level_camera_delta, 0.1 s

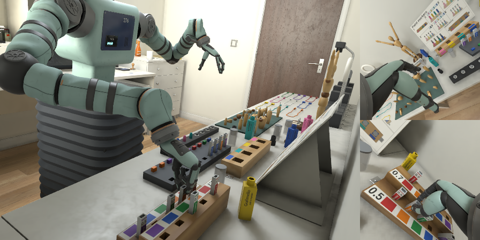R 41 325 538, 2 100 -2, 81 -3 -59, 1, tips 14 29 104, 14 47 106, 6 38 53. L 151 129 1238, 0 100 0, -91 0 40, 81, tips 13 10 103, 18 -89 104, 3 -90 105. Base. Camera 396, 3 29 96, 100 -10 0

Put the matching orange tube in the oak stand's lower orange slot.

R499502500500500500501t500499500i500501500m500499501 L500500500500500500500t500500500m500500500 B500500500
